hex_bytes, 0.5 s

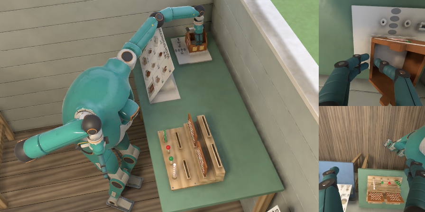R -271 1204 737, -1 100 0, -30 0 95, 126, tips 0 -84 140, 12 83 141, -12 83 141. L 215 1459 1784, 1 100 -6, -20 7 98, 11, tips 0 14 145, 12 -14 146, -12 -14 146. Base. Camera 2422, -2 76 64, 100 3 0

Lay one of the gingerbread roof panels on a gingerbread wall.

8008008008008008000008008008008008008008008008009153AF6B48267EDA0EC888008318058007D78048007DD804800800800
